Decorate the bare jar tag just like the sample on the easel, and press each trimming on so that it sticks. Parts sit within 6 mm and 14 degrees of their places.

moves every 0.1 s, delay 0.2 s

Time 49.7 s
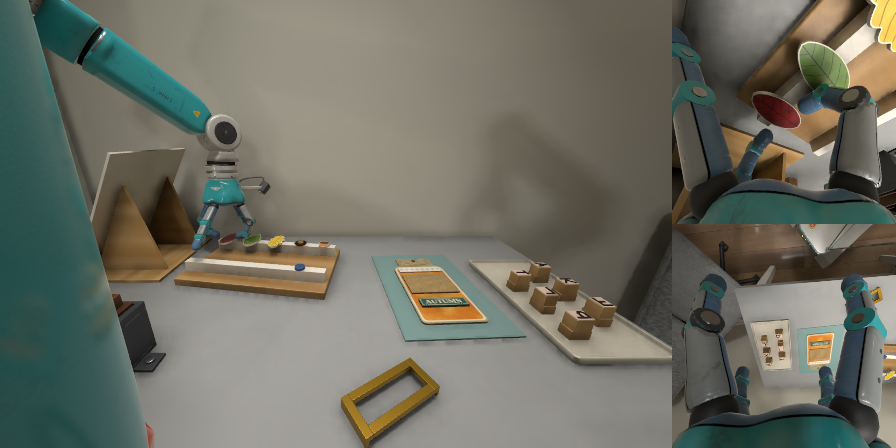C519 R569500282499600500434499575126t500427623i572500623m500572623r428500623e603456218 L441554379499599489599500486038t500526611i594500610m500474611r404500608e403460340 E549519

Li503500497
Li503500497
Lt500495501i502500498m500504501
hold
Lm500504501
Lt500497500m500504500
Lt500497500m500504500
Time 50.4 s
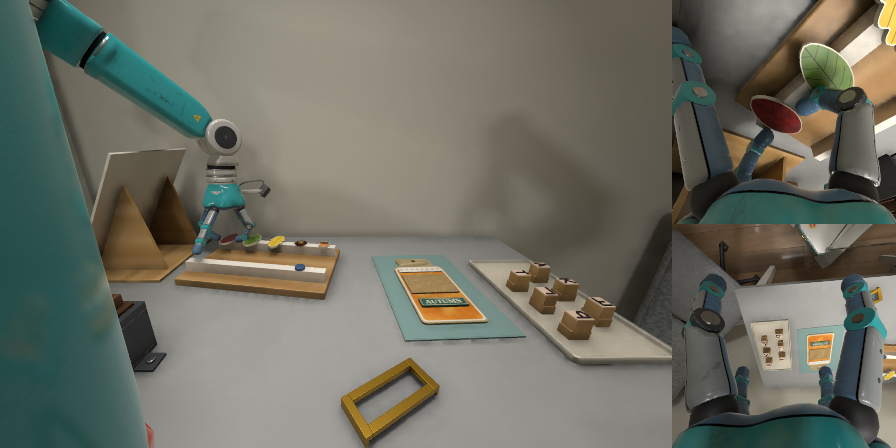C519 R569500282499600501434499575126t500427623i572500623m500572623r428500623e603457218 L441556379499599489599499486032t500522611i594500611m500477611r404500608e403460340 E549519

Lt500497500m500504500
Lt500497501m500499501
Lt500499499i502500498m500503499r501500501
Li500500499m500505498r504500503
Lt500498499i499500501m500506498r505500504
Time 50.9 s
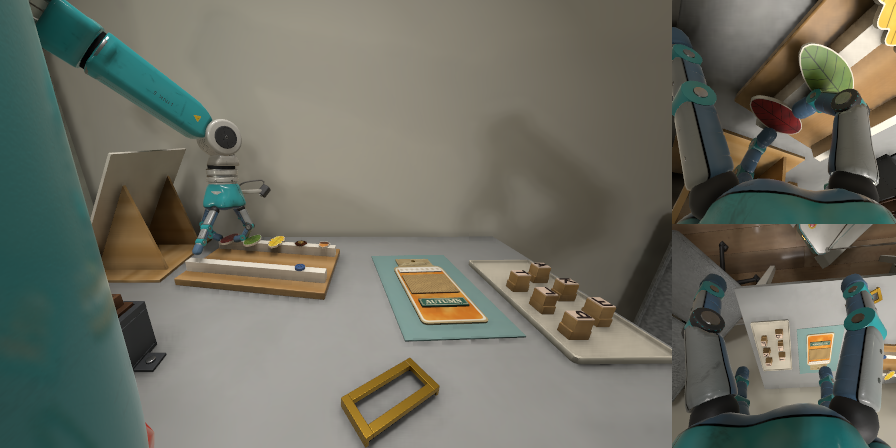C519 R569500282499600501434499575126t500427623i572500623m500572623r428500623e603457218 L441556379499599489599499486026t500519611i594500611m500480611r404500608e403460340 E549519

Lt500498499r505500504
Lr504500503
Lt500497499i499500500m500506498r504500503
Li498500501m500507497r504500503
L500499499t500496498i498500501r504500503
L500495499t500495498i494500504m500508496r505500503
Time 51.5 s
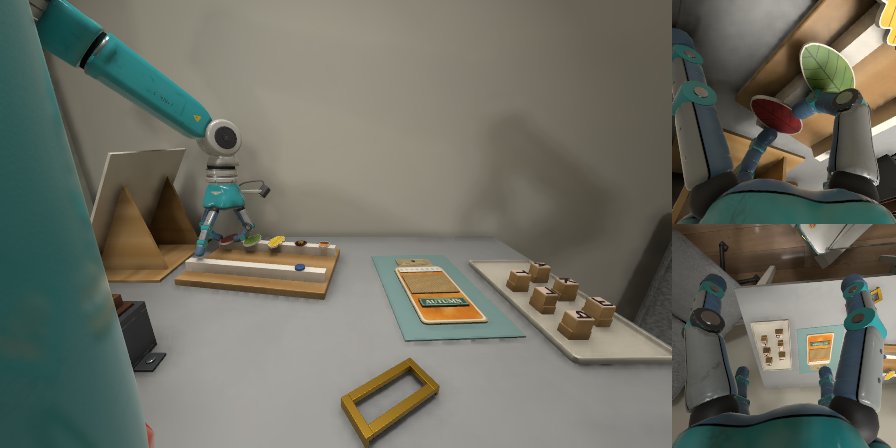C519 R569500282499600501434499575126t500427623i572500623m500572623r428500623e603456218 L441556379499599489599499486026t500520610i592500613m500481610r410500613e403460340 E549519

L500490499t500494497m500509495r506500503
L500485500t500493497i494500504m500510495r506500503
L499487500t500493496i494500503m500511494
Lt500492495i494500503m500512493r503500502
Lt500491495i494500503m500513493r503500502
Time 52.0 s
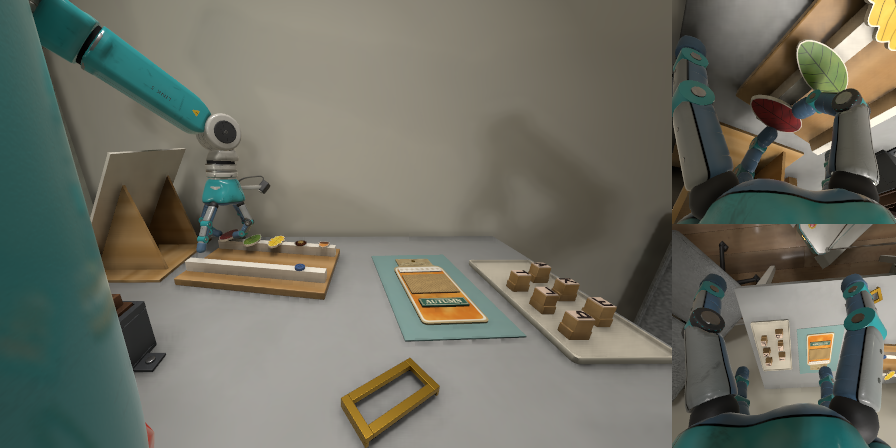C519 R569500282499600500434499575126t500427623i572500623m500572623r428500623e603456218 L441552379499599489599500486025t500519611i585500617m500481611r418500618e402459339 E549519

hold
Li496500502r504500502
L504495498t500493496i497500502m500511494
L512488496t500495497m500510495r503500502
L523485493501500500500t500496497i498500501m500508495
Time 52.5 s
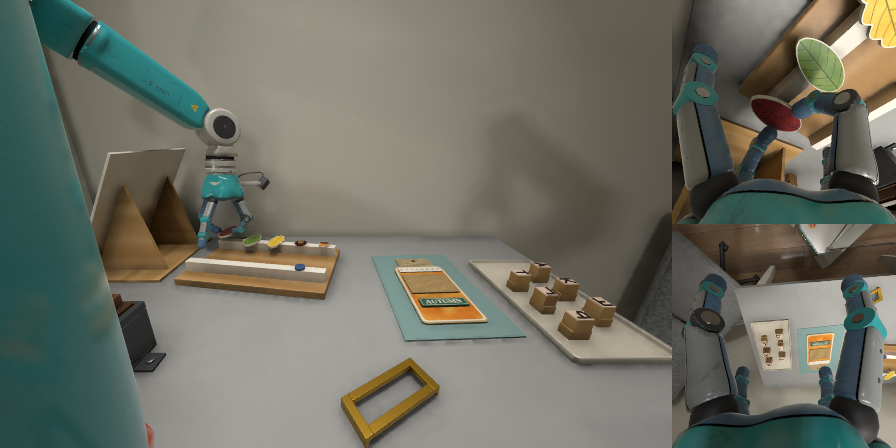C519 R569500282499600500434499575126t500427623i572500623m500572623r428500623e603456218 L441551379499599489599500486025t500519611i577500621m500481611r422500621e402459339 E549519

L534486489m500507496
L543489486t500497498i500500499
L548491484501500500500i502500499m500505497r498500499
L551493483501501499500i504500498r497500498e523505516
L552495483501501499500i505500498r496500498
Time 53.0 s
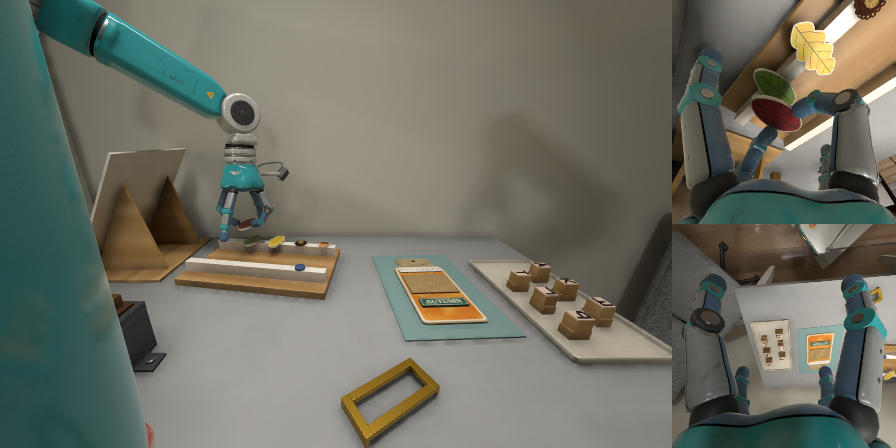C519 R569500282499600500434499575126t500427623i572500623m500572623r428500623e603456218 L458545374498599490599500486025t500519611i575500622m500481611r424500622e407460343 E549519

L552495483t500497498i504500498r496500498
L551497483501500500500i504500498m500504498r496500498
L552498483r497500498
L552499483501500499500i503500499r497500498
L551499483502501499500i502500499
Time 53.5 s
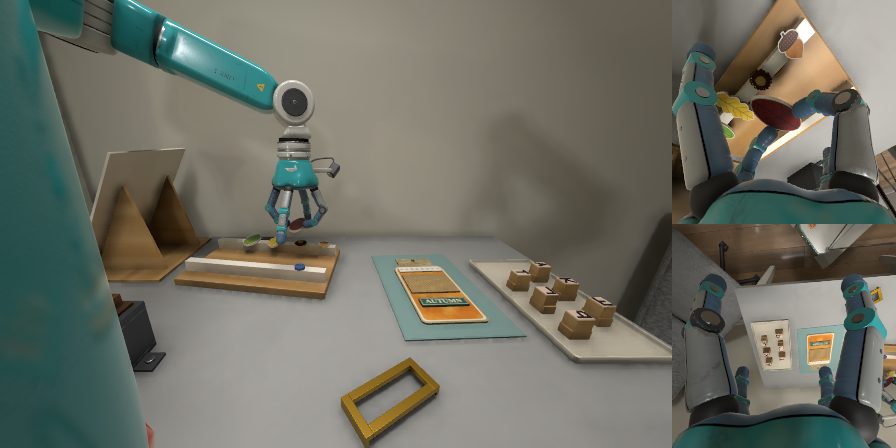C519 R569500282499600500434499575126t500427623i572500623m500572623r428500623e603456218 L486543365498600493599500485025t500519611i581500619m500481611r419500620e424464352 E549519

L550500483t500498499r498500499
L551501483501500499500i501500499
L551502483501500499500e550506504
L551503483502501499500e549507501
L551505483e551509497
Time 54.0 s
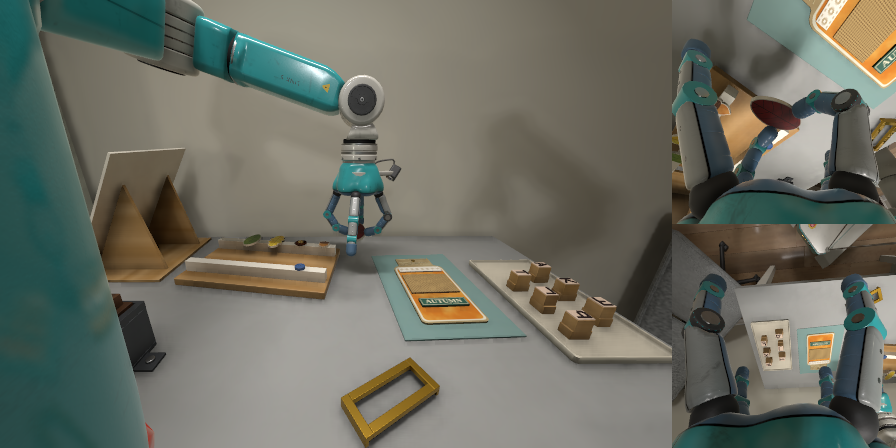C519 R569500282499600500434499575126t500427623i572500623m500572623r428500623e603456218 L511543358499600495599500484025t500519611i583500618m500481611r416500618e443468357 E549519

L547507484501500500500e548511495
L543508486502500500500
L535509488
L524513490501501499500
L514511495
